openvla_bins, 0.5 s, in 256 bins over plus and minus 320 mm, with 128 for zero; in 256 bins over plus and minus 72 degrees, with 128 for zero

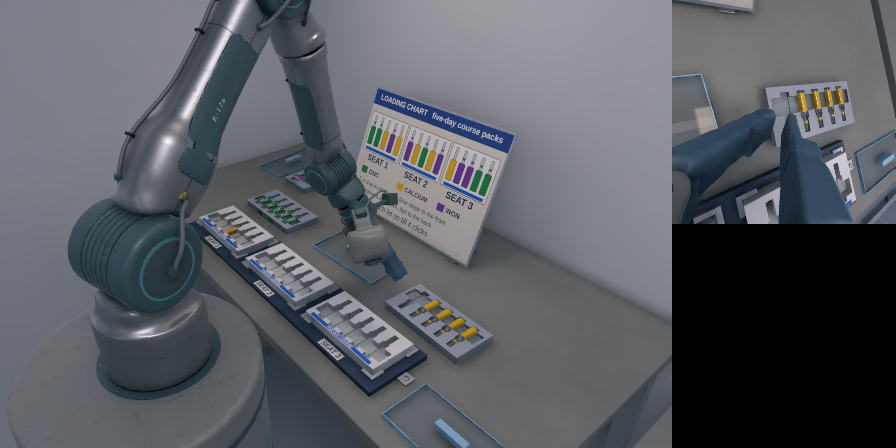R 123 96 1086, 54 79 28, 14 25 -96, 13. Base. Camera 718, -1 -86 -52

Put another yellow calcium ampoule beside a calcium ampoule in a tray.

153 142 120 127 93 106 36 128 128 128
